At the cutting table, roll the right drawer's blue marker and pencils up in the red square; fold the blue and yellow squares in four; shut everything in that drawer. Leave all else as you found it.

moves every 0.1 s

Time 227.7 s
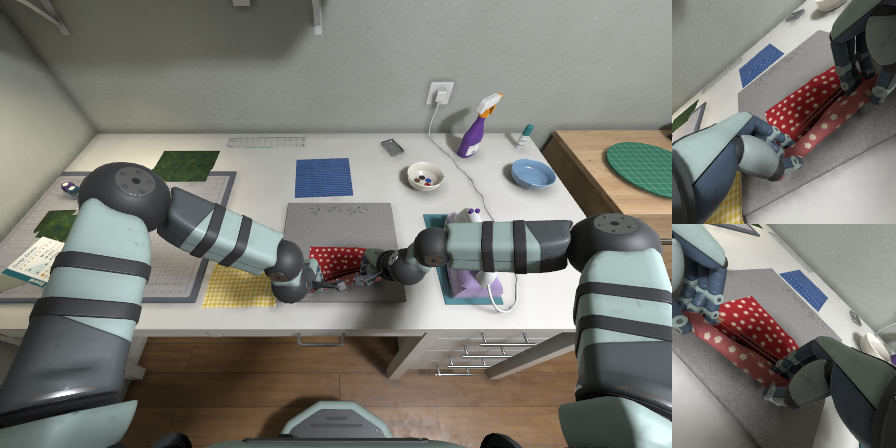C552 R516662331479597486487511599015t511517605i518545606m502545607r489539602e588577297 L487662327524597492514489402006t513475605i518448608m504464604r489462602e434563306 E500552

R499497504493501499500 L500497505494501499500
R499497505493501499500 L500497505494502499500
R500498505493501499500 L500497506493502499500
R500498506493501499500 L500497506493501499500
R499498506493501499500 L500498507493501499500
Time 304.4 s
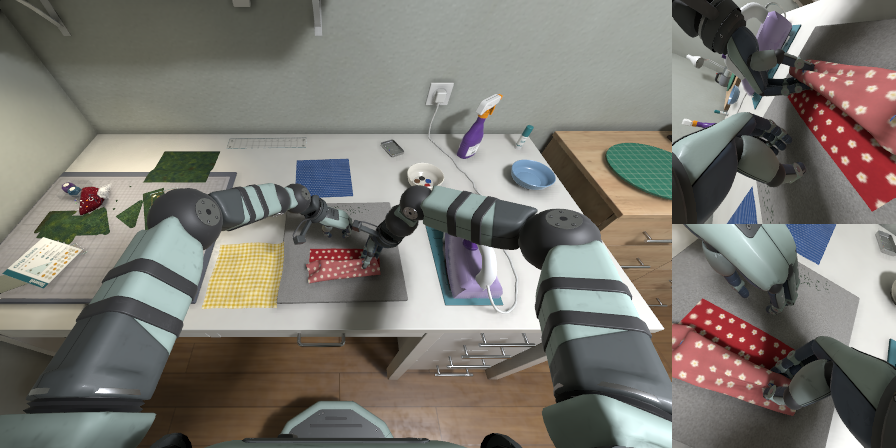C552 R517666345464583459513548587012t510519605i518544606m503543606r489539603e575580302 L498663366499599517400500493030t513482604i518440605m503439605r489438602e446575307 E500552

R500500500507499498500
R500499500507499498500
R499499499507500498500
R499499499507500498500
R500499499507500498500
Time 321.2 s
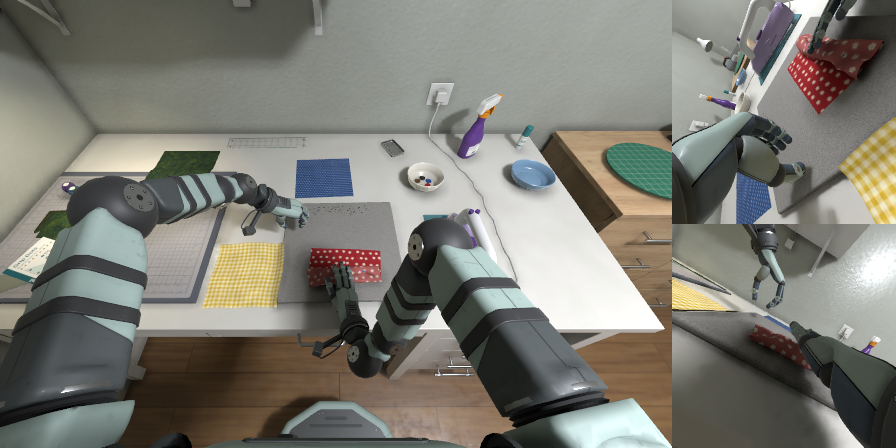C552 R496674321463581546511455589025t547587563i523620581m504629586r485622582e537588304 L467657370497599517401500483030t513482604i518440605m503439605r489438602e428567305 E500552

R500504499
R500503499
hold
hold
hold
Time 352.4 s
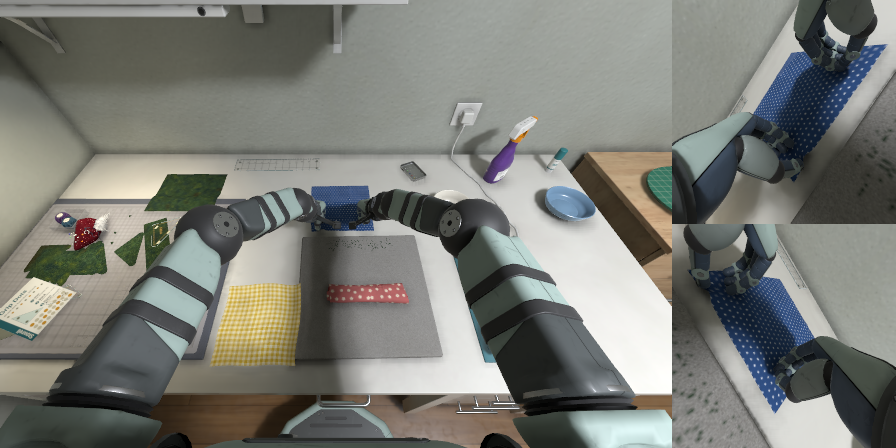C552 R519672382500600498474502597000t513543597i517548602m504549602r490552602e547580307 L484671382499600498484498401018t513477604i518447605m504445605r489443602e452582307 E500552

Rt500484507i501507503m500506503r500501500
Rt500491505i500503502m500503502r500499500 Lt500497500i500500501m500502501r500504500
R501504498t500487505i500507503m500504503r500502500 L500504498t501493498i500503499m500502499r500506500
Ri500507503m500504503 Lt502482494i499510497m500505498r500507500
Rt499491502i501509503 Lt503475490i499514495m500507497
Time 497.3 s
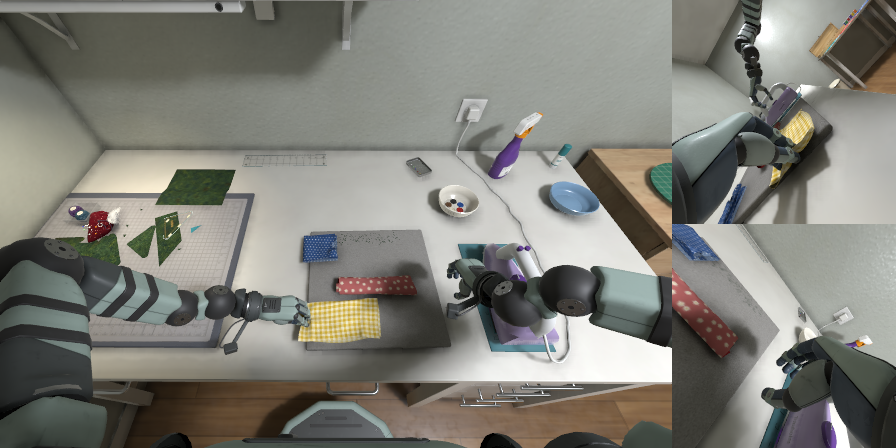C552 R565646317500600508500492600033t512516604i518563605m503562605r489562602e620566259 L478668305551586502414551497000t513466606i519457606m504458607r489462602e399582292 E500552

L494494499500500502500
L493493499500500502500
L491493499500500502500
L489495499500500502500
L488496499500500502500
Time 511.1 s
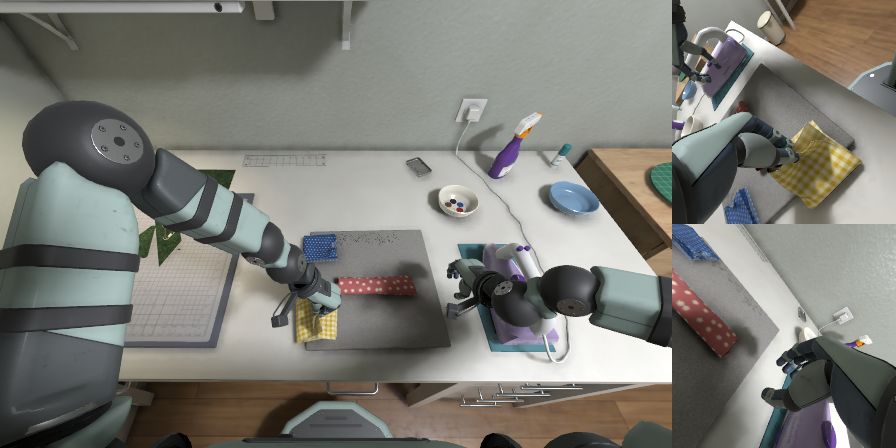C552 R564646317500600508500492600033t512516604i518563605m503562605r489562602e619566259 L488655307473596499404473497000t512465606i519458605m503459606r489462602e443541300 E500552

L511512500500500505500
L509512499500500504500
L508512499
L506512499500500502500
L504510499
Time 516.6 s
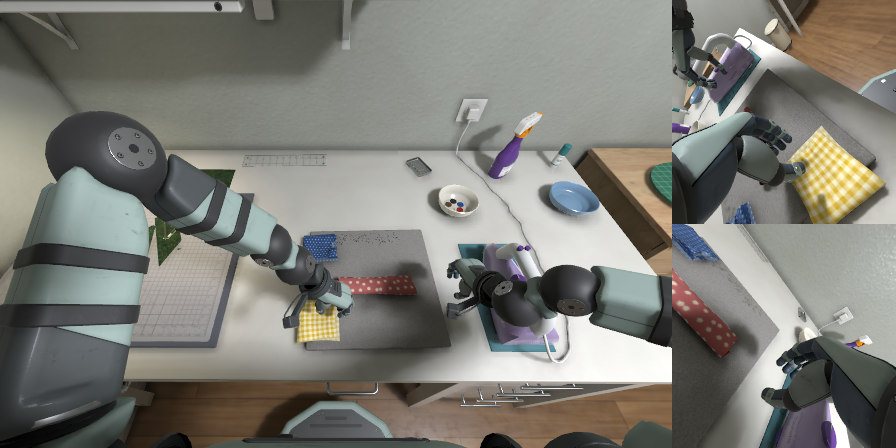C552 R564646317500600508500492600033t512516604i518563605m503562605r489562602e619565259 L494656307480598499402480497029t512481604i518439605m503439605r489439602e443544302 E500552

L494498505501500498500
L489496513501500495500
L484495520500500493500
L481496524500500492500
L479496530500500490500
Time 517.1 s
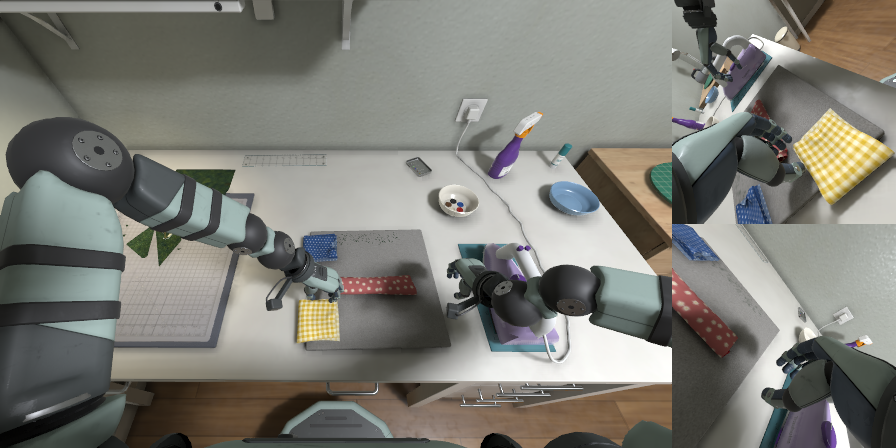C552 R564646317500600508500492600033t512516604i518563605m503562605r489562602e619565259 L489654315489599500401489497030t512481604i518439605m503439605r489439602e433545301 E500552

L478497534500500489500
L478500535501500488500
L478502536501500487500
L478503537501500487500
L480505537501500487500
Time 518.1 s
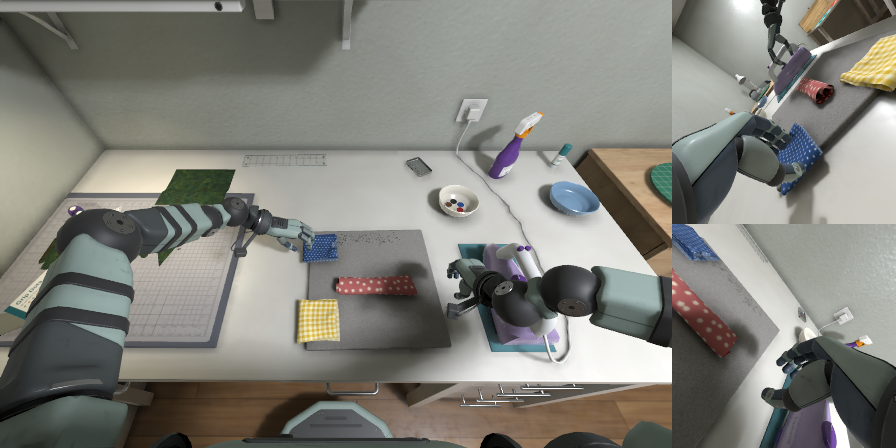C552 R565646317500600508500492600033t512516604i518563605m503562605r489562602e620566259 L474660354533594500406533497030t512481604i518439605m503439605r489439602e417579302 E500552

L498509517501499494500
L498505509501499497500
hold
hold
hold
hold
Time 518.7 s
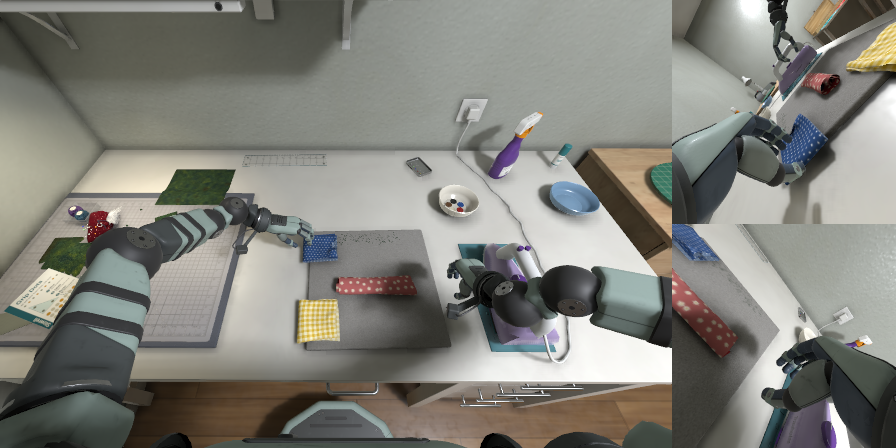C552 R565646317500600508500492600033t512516604i518563605m503562605r489562602e620566259 L473662358537593501407537497030t512481604i518439605m503439605r489439602e420589301 E500552

hold
L501503498
L501507497500501500500
L502509497
L502509498500501500500
L502509499
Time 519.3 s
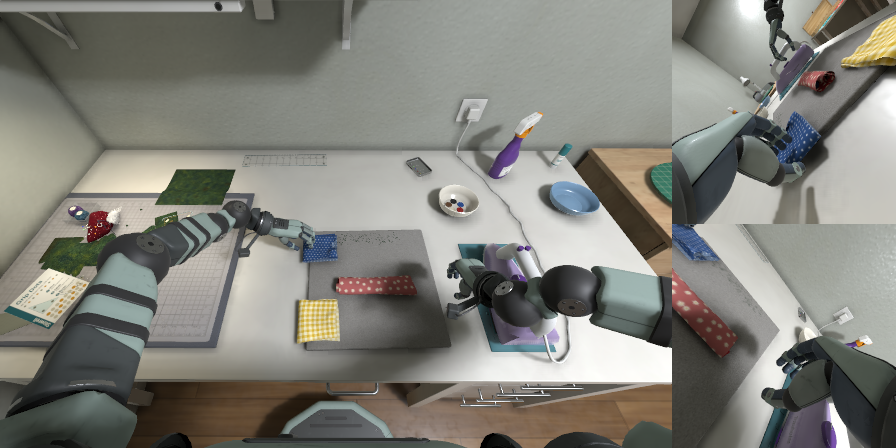C552 R565646317500600508500492600033t512516604i518563605m503562605r489562602e620566259 L474666357537593500407537498030t512481604i518439605m503439605r489439602e422593301 E500552

L502509499
hold
L500501498
hold
hold
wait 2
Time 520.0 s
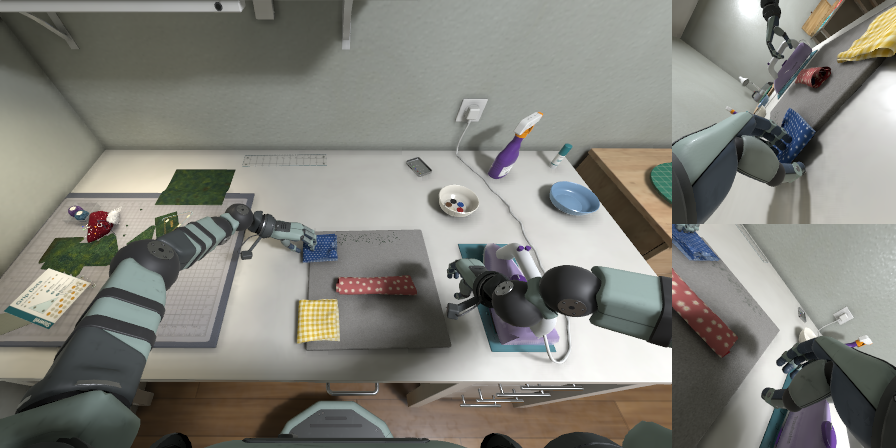C552 R565646317500600508500492600033t512516604i518563605m503562605r489562602e620566259 L475669357537593500407537498030t512481604i518439605m503439605r489439602e424596301 E500552

L500498498
hold
hold
hold
L500499498501500498500t500499500r500503500
L501500498501500496500t501494499i500503499m500502499r500505500
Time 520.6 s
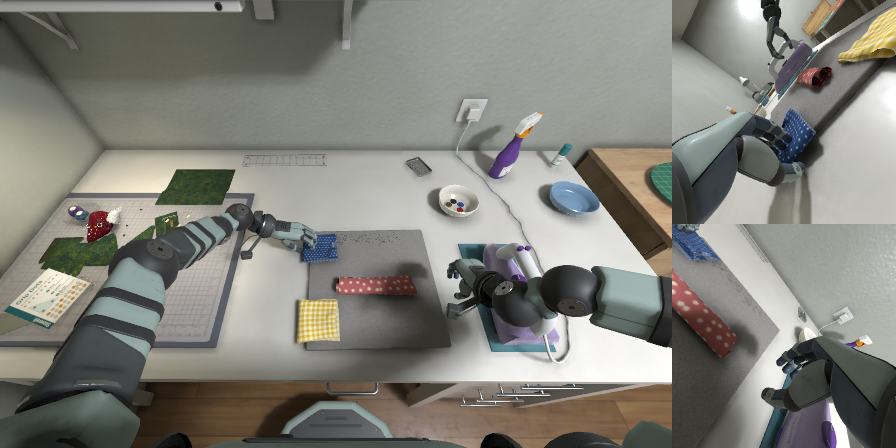C552 R565646317500600508500492600033t512516604i518563605m503562605r489562602e620566259 L475668357538593501407538499029t512481604i518439605m503439605r489440602e423596301 E500552

L501500499500500495500t500498500i500501500m500501500r500501500
L501500499500500494500t500496500i500504500m500505500r500503500
L502500498500500494500
L502500498500500494500t500497500i500504500m500505500r500504500
L501499498500500494500t500497500i500505500m500504500
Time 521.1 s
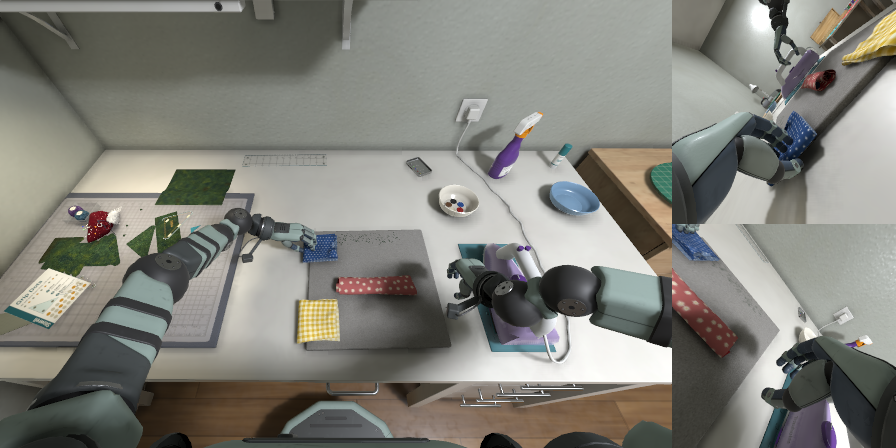C552 R565646317500600508500492600033t512516604i518563605m503562605r489562602e620566259 L476669358547588501412547499020t513476604i518443605m503444605r489445602e426604298 E500552

L500499498500500495500t500496499i500502500m500501500r500504500
L501498498t501491498i500504499m500502499r500504500
Lt501488497i500506498m500503499r500504500
L501498498t501490497
L501498498m500503499r500502500
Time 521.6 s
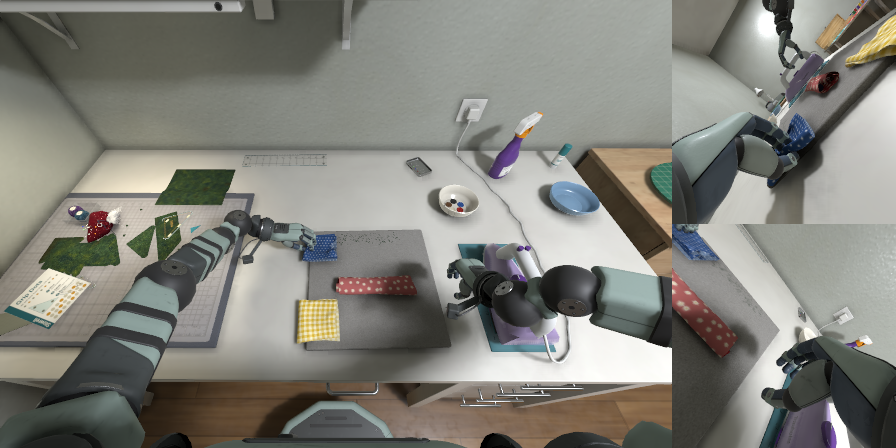C552 R565646317500600508500492600033t512516604i518563605m503562605r489562602e620566259 L477668358551586501414551499004t513465602i518450604m503448604r489450602e427606297 E500552

L501497498500500501500t500496499i499503500r500502500
Lm500502500
L501496498500500501500
Lt500497499i500504499m500502500r500502500
L500497498t500496499m500502500r500502500
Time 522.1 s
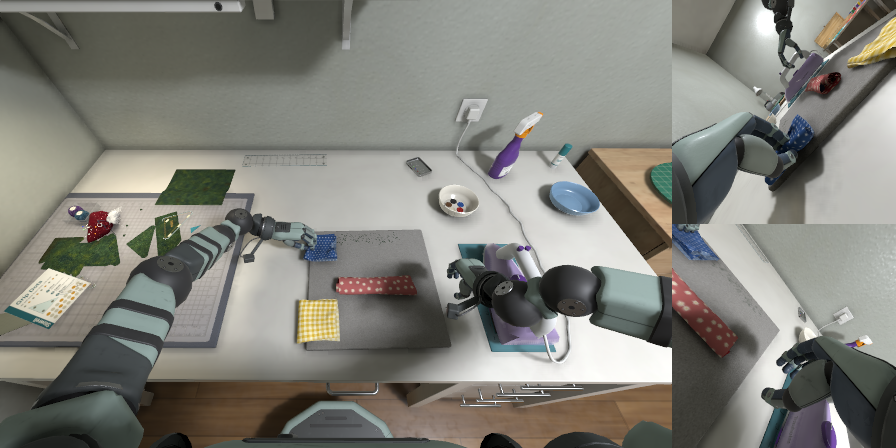C552 R565646317500600508500492600033t512516604i518563605m503562605r489562602e620566259 L478667358550587500413550499001t513464602i517451604m503450604r489452602e426604298 E500552

Li500504499m500502500
L499497498i500504499r500502500
L499497498t501495498i500505498m500502499
hold
Lr500501500
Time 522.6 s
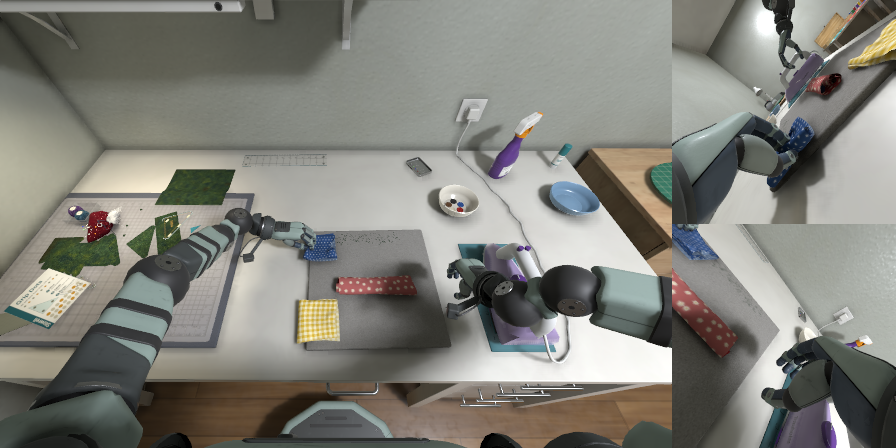C552 R565646317500600508500492600033t512516604i518563605m503562605r489562602e620566259 L478667357550587500413550499000t513464602i517452604m503452604r489454602e426603298 E500552

Li500505499
hold
L500498498
L500492498501500502500t500494498
L501485499501500504500m500502500
L503478498500500506500
L505474497500500508500
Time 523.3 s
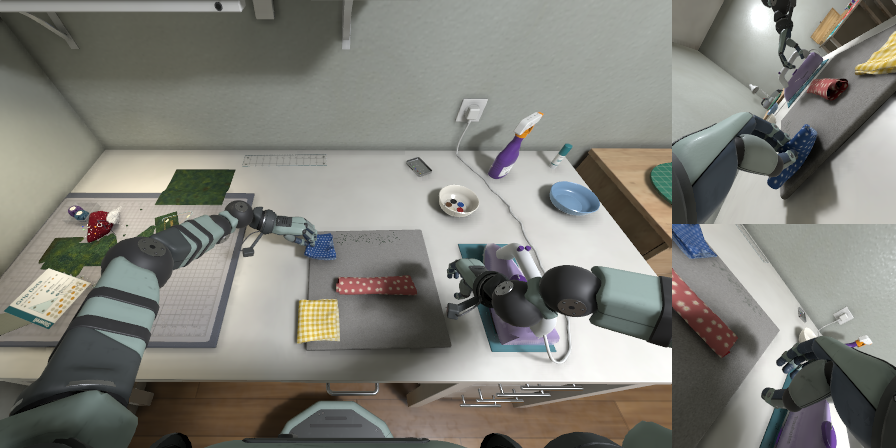C552 R565646317500600508500492600033t512516604i518563605m503562605r489562602e620566259 L479660357544590501410544499000t514464602i518452605m503453604r489455602e422594301 E500552

L509470495500500510500i499506498r500501500
L513469492499500510500
L513470489500501510500
L511473486500501510500
L509474481500501509500e502458497
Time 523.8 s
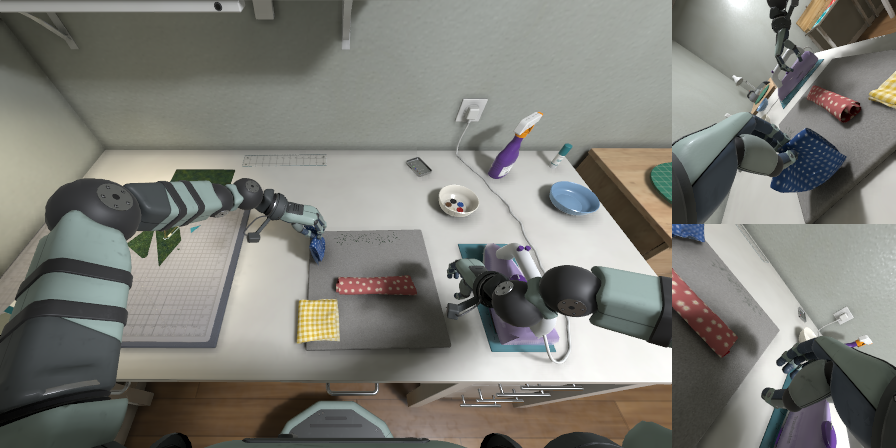C552 R564646317500600508500492600033t512516604i518563605m503562605r489562602e619566259 L484646353527596501404527499000t513464602i517452605m503453604r489456602e422567304 E500552

L507475475500501508500
L506478470500501508500
L505482468499501508500t501493498
L505488468499500506500
L504493469500500504500
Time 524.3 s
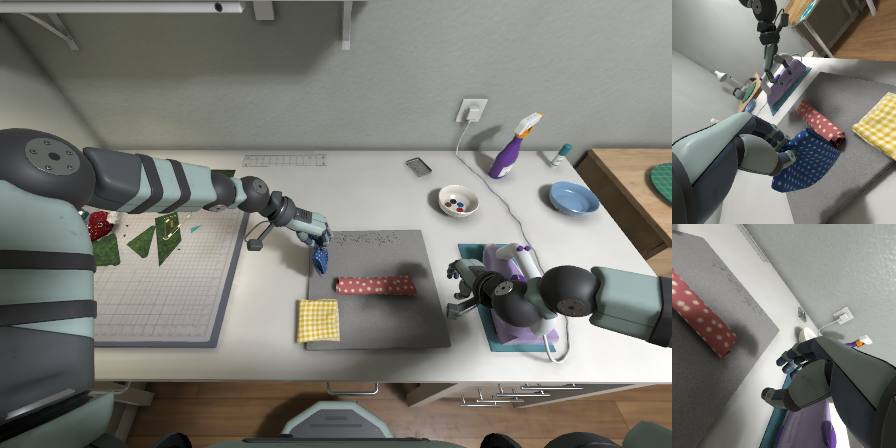C552 R565646317500600508500492600033t512516604i518563605m503562605r489562602e619566259 L487637337514599500401514500000t513464603i517452605m503453604r489456602e422547300 E500552

L503496469500501503500m500502500r500501500
L502497469
L502498468500500501500t501493497i500507498
L501498467500500501500m501503499
L501498466499500501500t501492497
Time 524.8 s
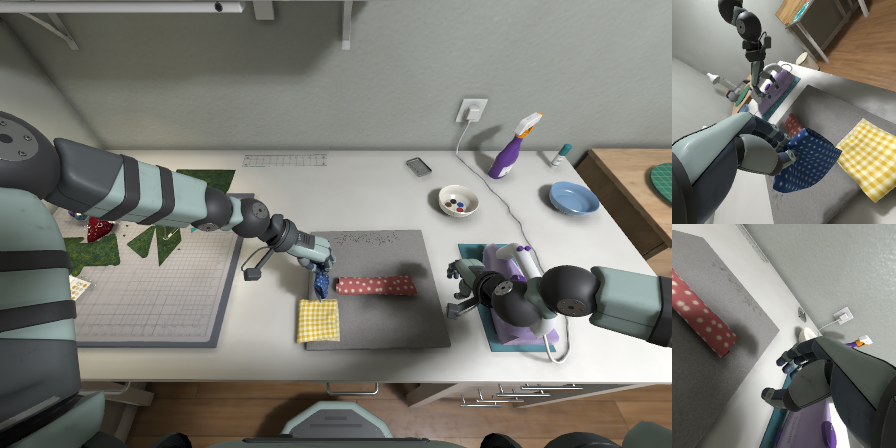C552 R565646317500600508500492600033t512516604i518563605m503562605r489562602e620566259 L488636322511599500401511501000t513464603i517452605m503454605r489457602e422538295 E500552

L501498465499500502500e496493494
L501498467e496493494
L501498470r500501500
L500499476500500501500
L499500481
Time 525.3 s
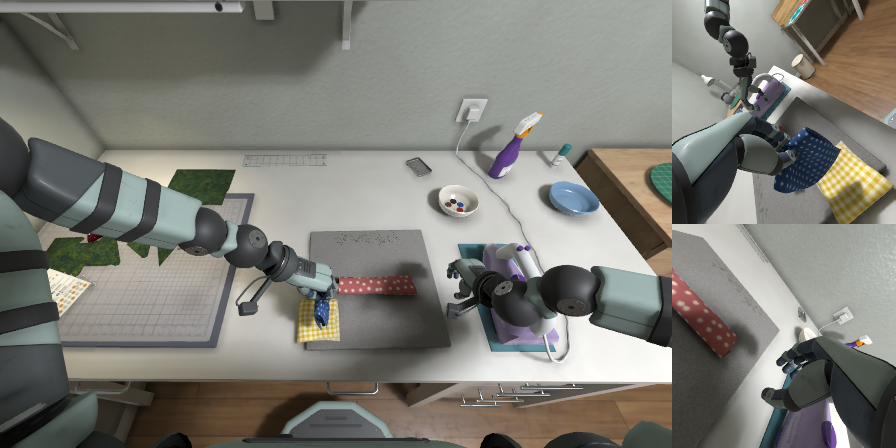C552 R565646317500600508500492600033t512516604i518563605m503562605r489562602e619566259 L489635306508600500400508500000t514464603i518452605m504454605r489458602e420534292 E500552

L499500489
hold
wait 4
L499500499
hold
hold
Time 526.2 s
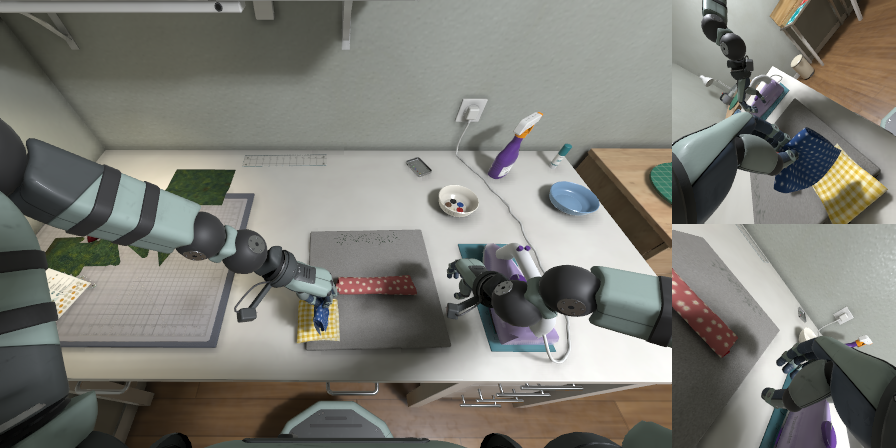C552 R565646317500600508500492600033t512516604i518563605m503562605r489562602e619566259 L489635304508600500400508501000t514464603i518452605m504454605r489458602e420534292 E500552

hold
B498502500
B491507500
B480514500
B470521501
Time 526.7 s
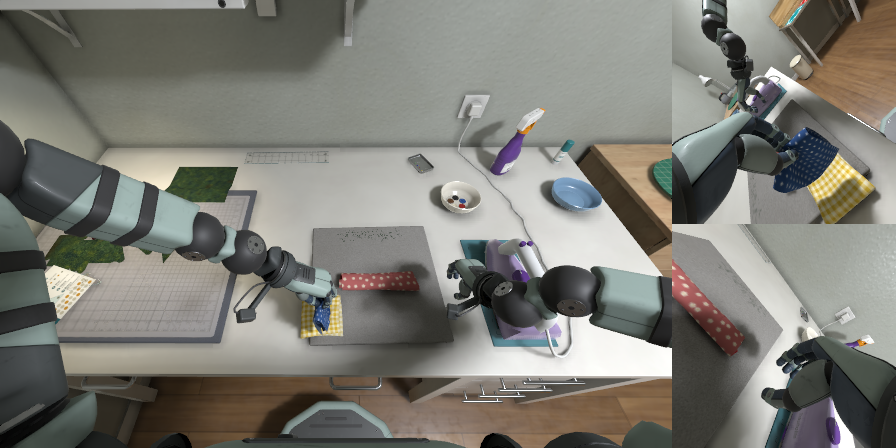C553 R564647316500600507500493600033t512516604i518563605m503562605r489562602e619565258 L488635303508600499400508500000t514464603i518452605m504454605r489458602e420533291 E500552

B461528501
B454533501
B449536500
B448537501
B447538501
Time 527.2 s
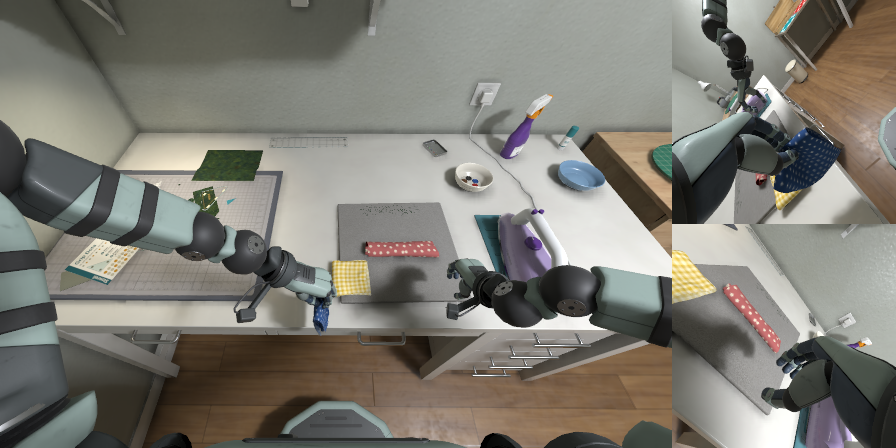C552 R564646317500600508500492600033t512516604i518563605m503562605r489562602e620566259 L489635304508600500400508501000t514464603i518452605m504454605r489458602e420534292 E500552

B450536501
B453533501
B459529501
B467524500
B477517500
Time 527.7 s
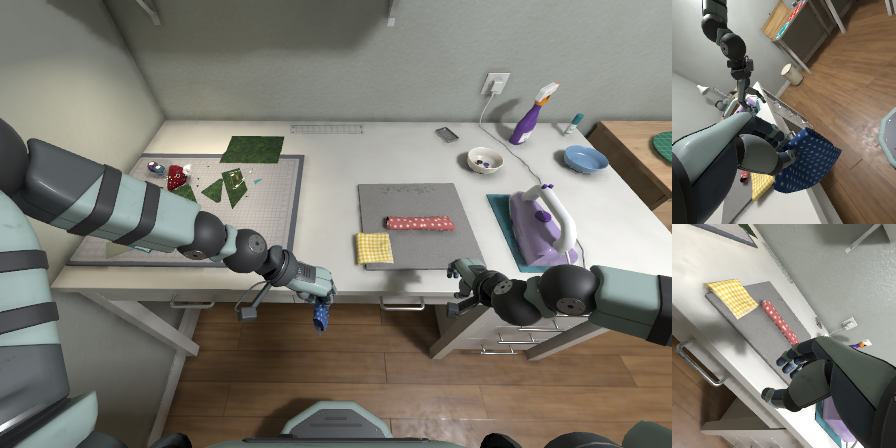C552 R565646318500600508500492600033t512516604i518563605m503562605r489562602e621566262 L489635305508600500400508501000t514464603i518452605m504454605r489458602e422534295 E500552

B487509500
hold
hold
hold
hold
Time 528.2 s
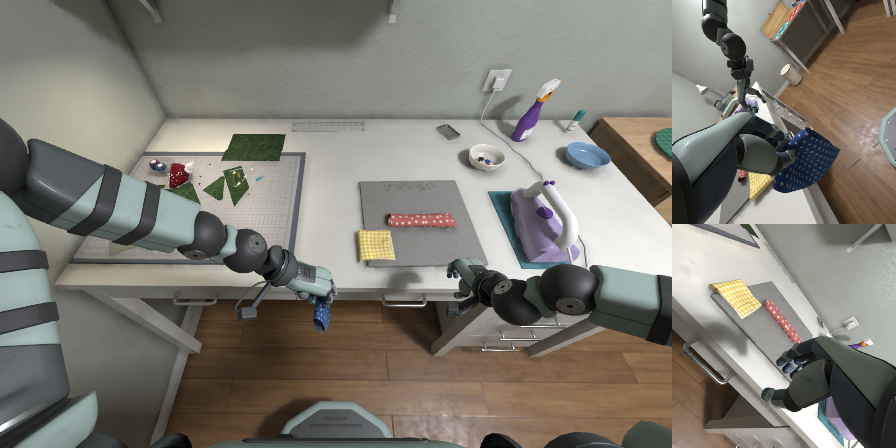C553 R564646317500600508500492600033t512516604i518563605m503562605r489562602e619565258 L489635304508600499400508500000t514464603i518452605m504454605r489458602e420534291 E500552

L498498496501500500500
hold
hold
hold
hold
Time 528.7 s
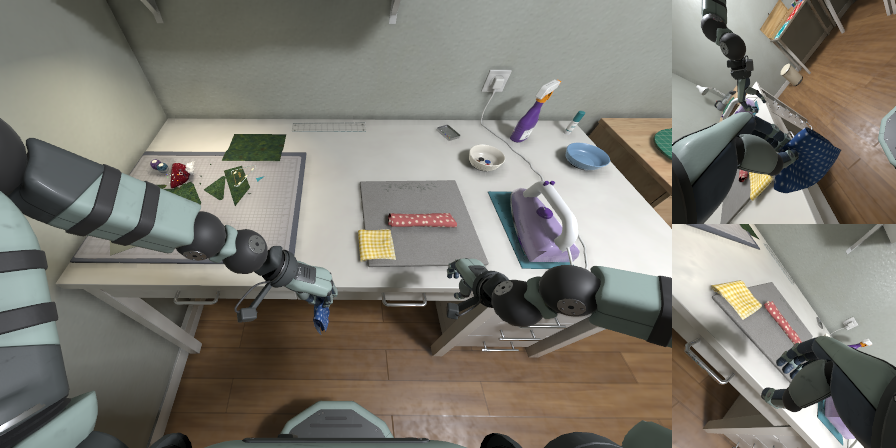C552 R565646317500600508500492600033t512516604i518563605m503562605r489562602e619566259 L489635304508600500400508501000t514464603i518452605m504454605r489458602e421534292 E500552

R500501499 L499501499
R499507498e500508501 L499507498e500508500
R499515498e499516501 L499516498e500517500
R499522499e499522502 L499523499e500524501
R499525500e499523502 L499525500e501525502
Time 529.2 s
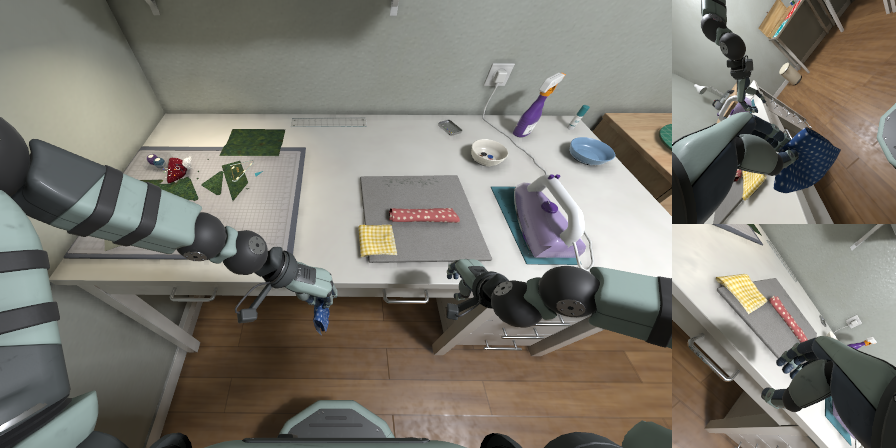C552 R565647317500600508500492600033t512516604i518563605m503562605r489562602e619565259 L489636304508600500400508501000t514464603i518452605m504454605r489458602e421533292 E500552

R499525500e499523502 L499524500e501525502
R500521499e500522501 L499521499e500522500
R499512499e500517500 L499514499e499516498
R499503499 Le499507498
hold
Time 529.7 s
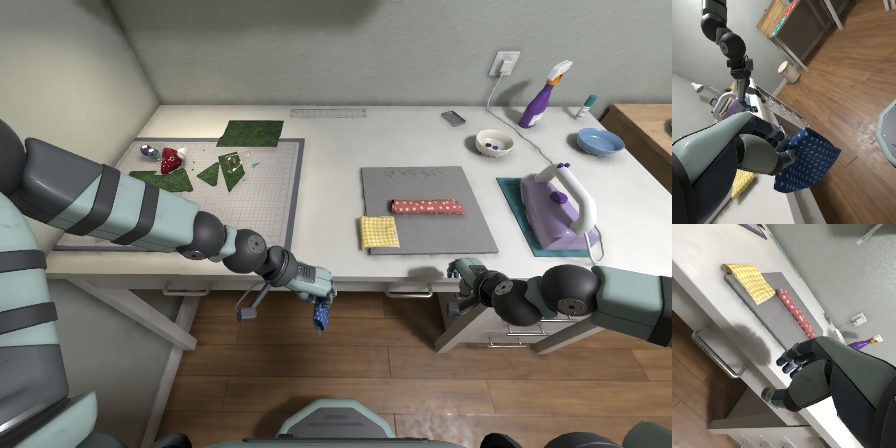C552 R565646317500600508500492600033t512516604i518563605m503562605r489562602e620566259 L489635304508600500400508501000t514464603i518452605m504454605r489458602e420533292 E500552

L500499498
hold
hold
hold
R497501496503499500500
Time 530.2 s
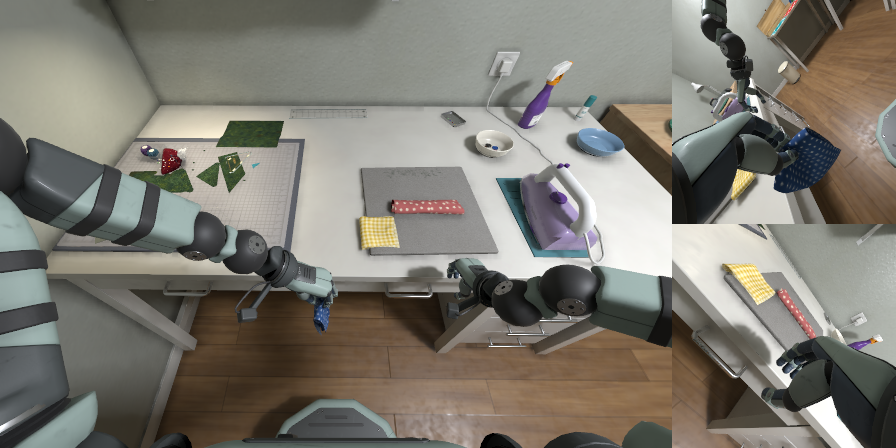C552 R565646317500600508500492600033t512516604i518563605m503562605r489562602e619566259 L489635304508600500400508501000t514464603i518452605m504454605r489458602e421534292 E500552

R495502492506499500500
R493503489508499500500
R491503488510498501500
R490504490510498501500
R494503492508499500500e501519491
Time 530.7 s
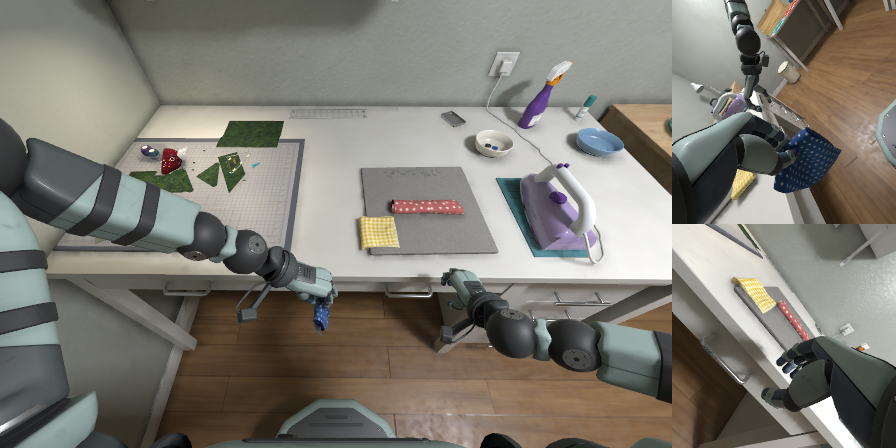C552 R560648313498598522497478598033t512516604i518563605m503562605r489563602e623575250 L489635304508600500400508501000t514464603i518452605m504454605r489458602e421534292 E500552

R494502495507499499500e498519504
R495503495508499499500e493519515
R494504494509499500500e490526524
R494506494510499500500e487533524
R493507494510499500500e485537518
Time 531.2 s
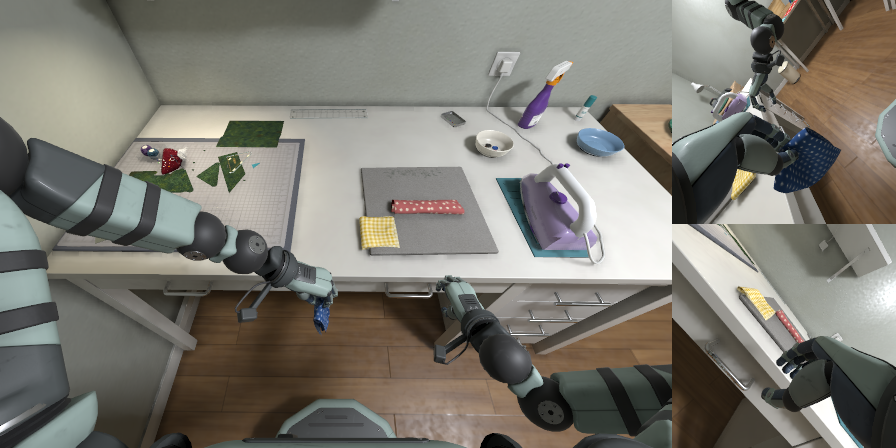C552 R557651310497593536496464593033t512516604i518563605m503562605r489563602e619587257 L489635304508600500400508501000t514464603i518452605m504454605r489458602e421534292 E500552

R492508495511500500500e487541504 L499499499
R491509497511500500500e489541489
R489512497512499500500e490540480
R486516497513498500500e487540477
R484520496514499500500e483540480
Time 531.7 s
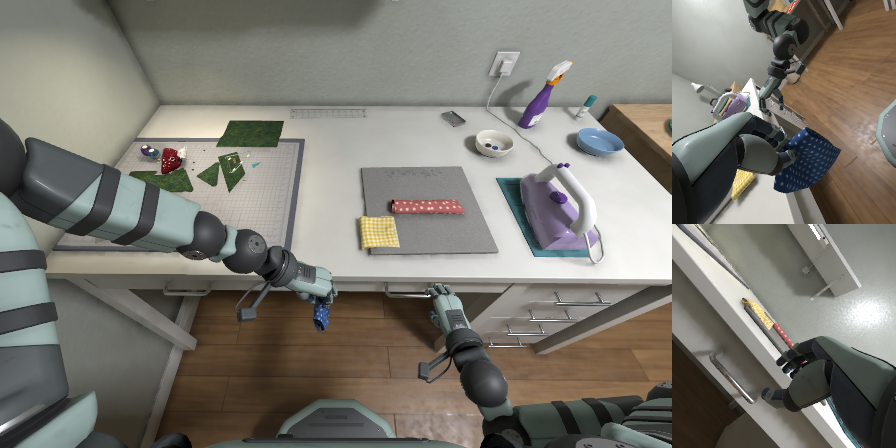C552 R551657310496583556495444583033t512516604i518563605m503562605r489563602e613608252 L489635304508600500400508501000t514464603i518452605m504454605r489458602e421533292 E500552

R484522496514499501500e481535483
R487522498513498501500e482528486
R492523499511498501500e484523488
R496523504509499501500e486519490
R498522513506499500500e487516492
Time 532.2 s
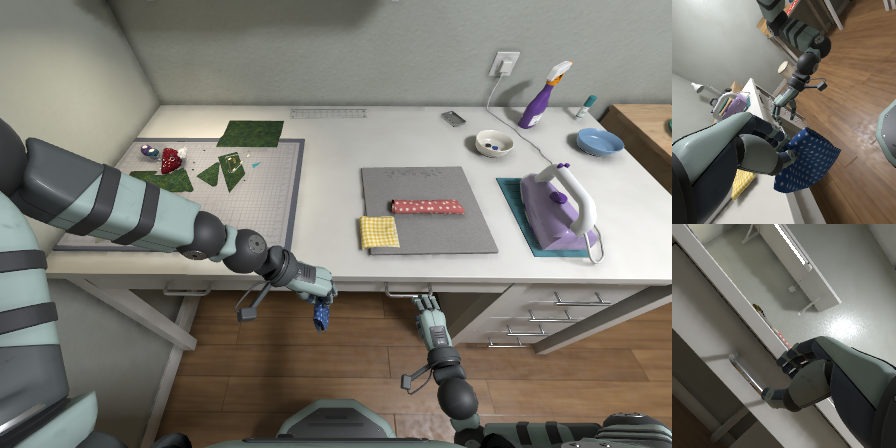C552 R547669312494570572494428569033t512516604i518563605m503562605r489563602e604623244 L489635304508600500400508501000t514464603i518452605m504454605r489458602e421534292 E500552

R499519519504500500500e488513495
R500515519e489510497
R500511514501500500500e492507498
R500505506501500500500
hold
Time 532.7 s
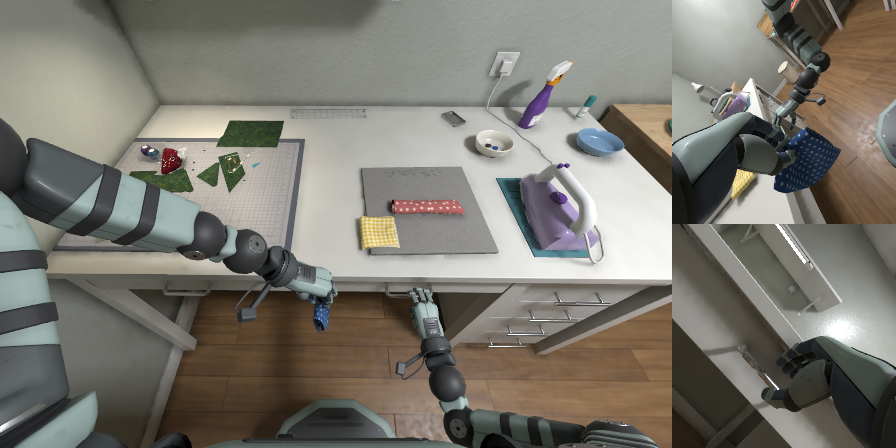C552 R547675319494567574494426567033t512516604i518563605m503562605r489563602e599628242 L489635304508600500400508501000t514464603i518452605m504454605r489458602e421534292 E500552

R500499499
hold
R500501501i500499500
R499504504
R499506507t500502500r500499500
R499507509t501507500i499497500m500498500
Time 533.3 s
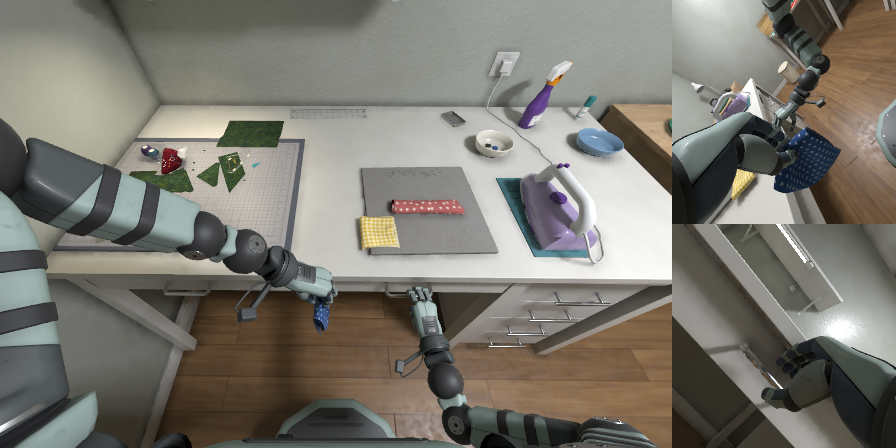C552 R547676321494567574494426567033t512517604i518562605m503562605r489562602e598629243 L489635304508600500400508501000t514464603i518452605m504454605r489458602e421534292 E500552

R499507509t501500500i499500500m500501500
R499507508t500506499i500496499m500498500r500499500
R500505506t500498500i501500500m500499500
Rm500499500
R499500500i500501500
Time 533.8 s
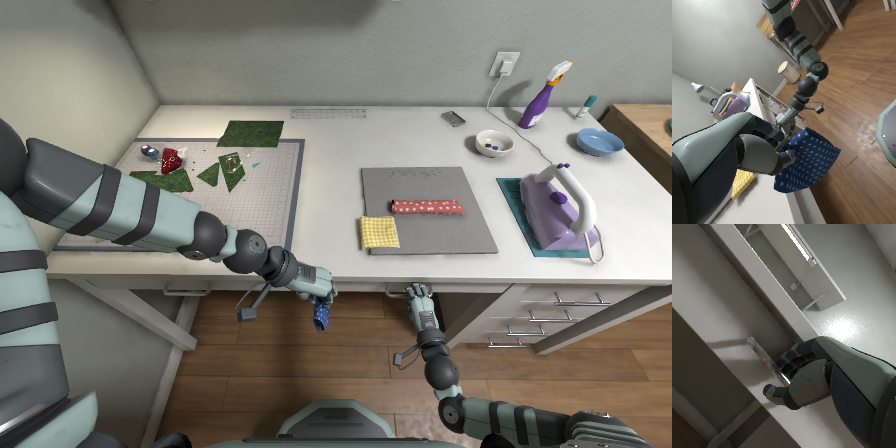C552 R547680325494567574494426567028t513520604i518560605m503561605r489561602e596630245 L489635304508600500400508501000t514464603i518452605m504454605r489458602e421534292 E500552

Rt500500501i499499500m500499500r500499500
Rt500504500i499496500m500496500r500496500
Rt500505500r500496500
Rt500505500i500496500m500496500r500495500
Rt500505500i500495500m500495500r500496500
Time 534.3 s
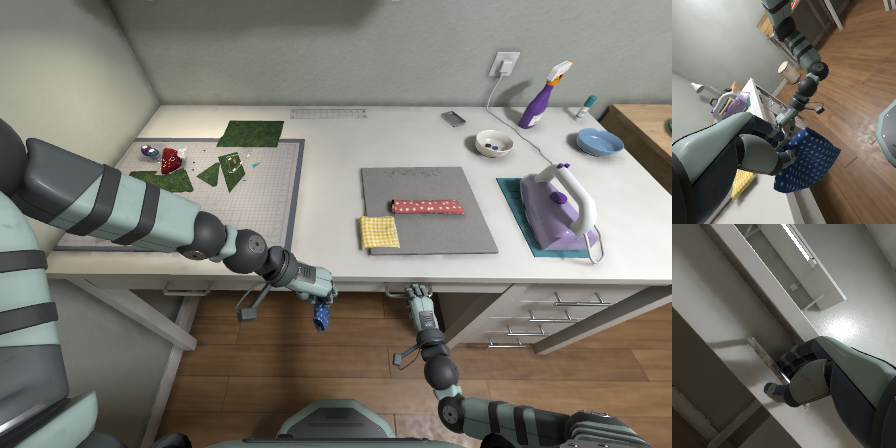C552 R547680325494567574494426567020t513523605i517556605m503556605r489556602e596630245 L489635304508600500400508501000t514464603i518452605m504454605r489458602e421534292 E500552

Rr500496500
Rt500504500i500495500m500495500r500495500
Rt500504500i500495500m500495500
Rt500505500i500495500m500495500r500495500
Rt499505500i500498500m500495500r500495500
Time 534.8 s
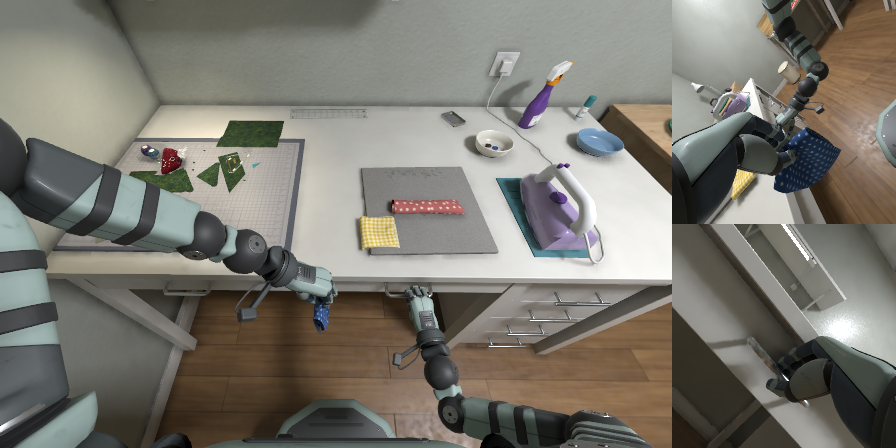C552 R547680325494567574494426567007t513530605i517550606m503549605r489550602e596630245 L489635304508600500400508501000t514464603i518452605m504454605r489458602e421534292 E500552

Rt499505500i500501500m500495500r500495500
Rt500505500i500501500m500499500r501500500
Rt500505500m500501500r500501500
Rt501511496i500492498m500496498r500497499
Rt503524487i499484493m501490495r500495498
Rt505533478i499477489m501486493r501493497
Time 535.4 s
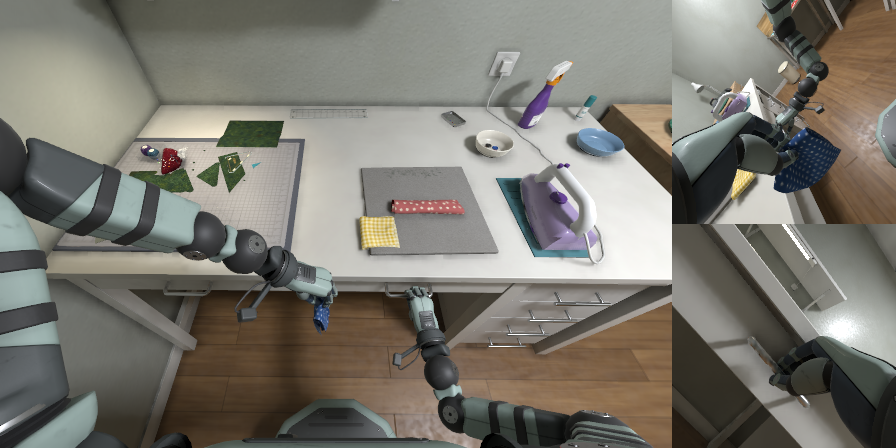C552 R547680325494567574494426567000t513536604i517549605m503547605r489548602e596630245 L489635304508600500400508501000t514464603i518452605m504454605r489458602e421534292 E500552

Rr501493497
Rt504529481
Rt504527482
Ri499480490m500492496
hold
hold
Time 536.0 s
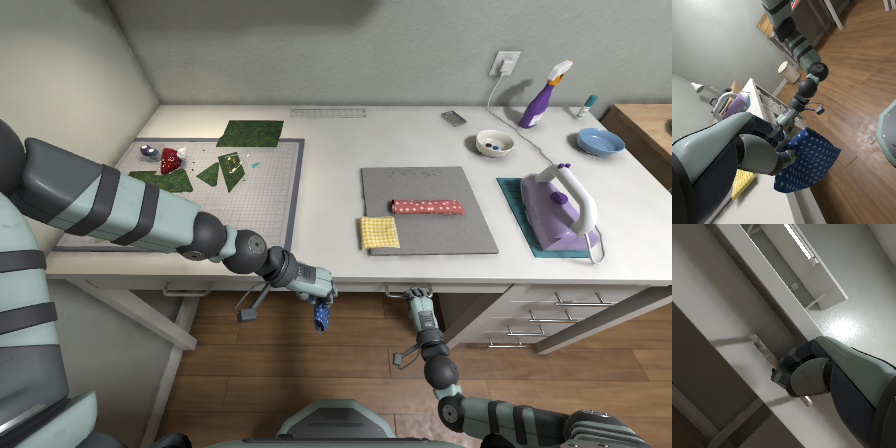C553 R547681325494568574494426567000t514539602i518547604m505543604r490546601e595630245 L489635304508600500400508501000t514464603i518452605m504454605r489458602e420533291 E500552

R499495495t504529480r500497499
R499495491
R499495486
R498495480
R498495476
R498495473
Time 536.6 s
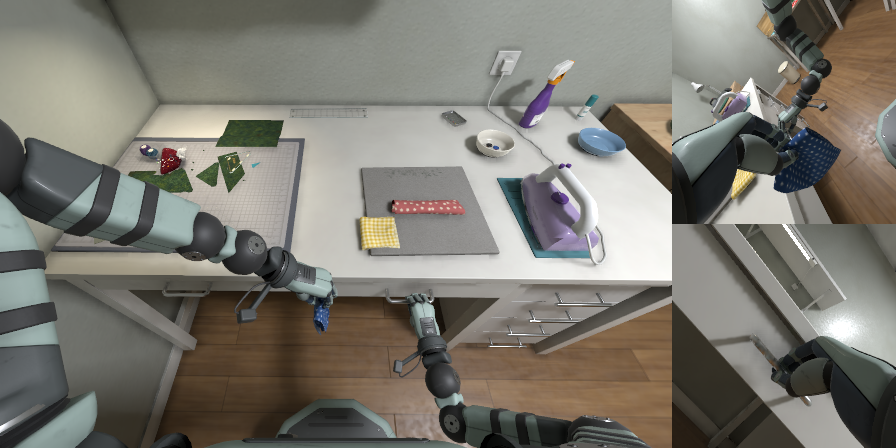C553 R547681320494567574494426567000t514540602i518547605m505543604r489546602e596630242 L489635303508600500400508501000t514464603i518452605m504454605r489458602e420533290 E500552

R498495472
R498495472
R499495472
R499495472
R498495472
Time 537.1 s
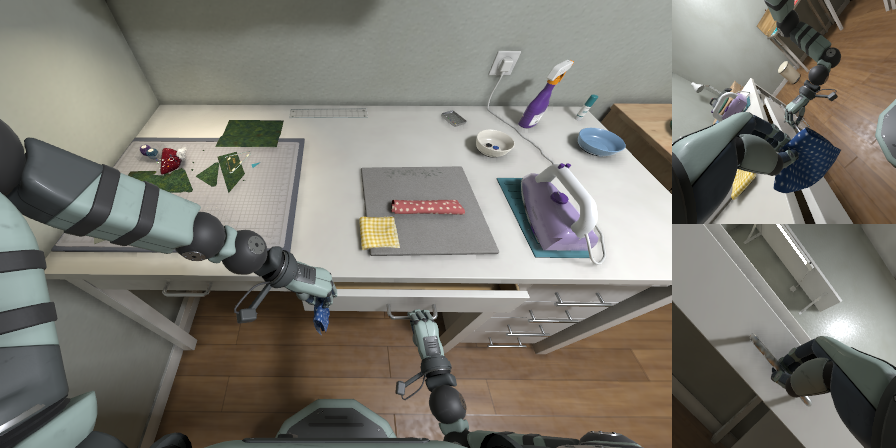C553 R547681309494568574494426567000t514540602i518547605m505543604r489546602e597630237 L489635303508600500400508501000t514464603i518452605m504454605r489458602e420533291 E500552

R498495472
R499495471
R499496471
R498496472
R498495472
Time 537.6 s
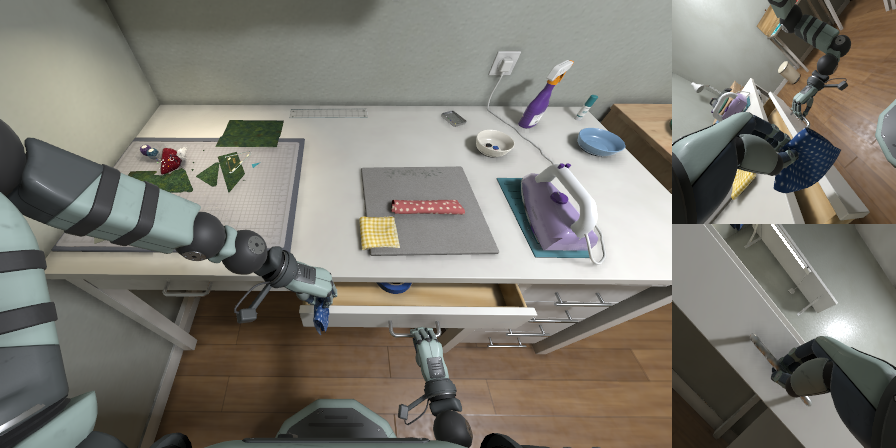C553 R547681298495567574494426567000t514540602i518547605m505543604r489546602e597630232 L489635303508600500400508501000t514464603i518452605m504454605r489458602e421533291 E500552

R499496471
R499496471
R498496472
R498496472
R499496472
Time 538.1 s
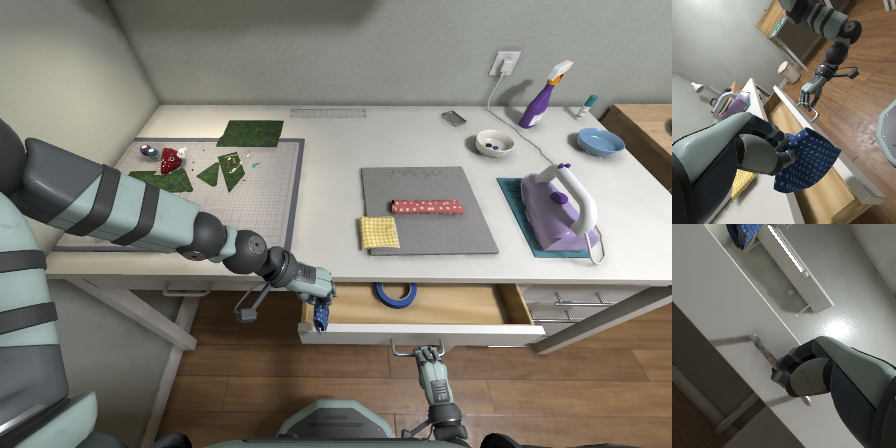C553 R547681287495567574495426567000t514540602i518547605m505543604r489546602e597630222 L489635304508600500400508501000t514464603i518452605m504454605r489458602e421533291 E500552

R499496471
R499496471500499500500
R499496471
R499496472
R499496471
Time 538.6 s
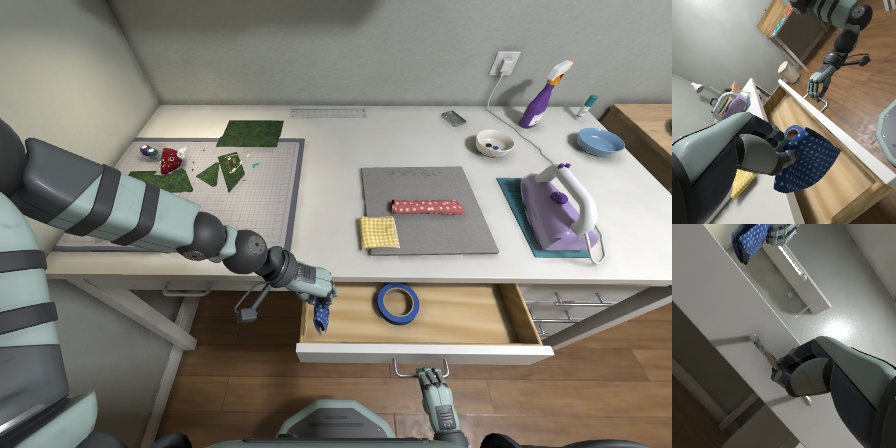C553 R546681276494568573494426567000t514540602i518548605m505543604r489546602e596628213 L489635304508600500400508501000t514464603i518452605m504454605r489458602e421533291 E500552

R499496471
R499497471
R499497472
R499496474
R499496477
